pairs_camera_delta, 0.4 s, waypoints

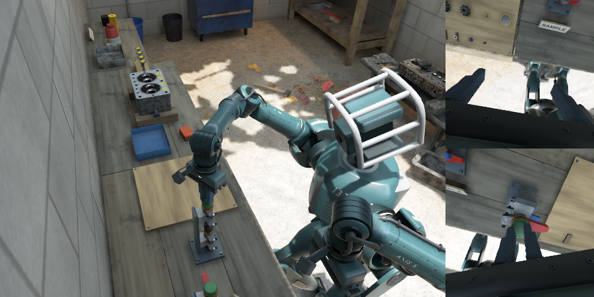R -46 145 1050, 0 76 65, -75 -43 51, 15. L 215 275 738, 0 76 65, -29 -62 73, 110. Base. Camera 1844, 0 -76 -65

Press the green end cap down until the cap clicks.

R: position x=-1 y=-4 z=-3 rotation rx=+0.1 ry=+0.1 rz=-0.1 grip=+24 | L: position x=-1 y=-1 z=+0 rotation rx=+0.0 ry=+0.1 rz=+0.0 | base forward=+0 left=+0 turn_left=+0.0
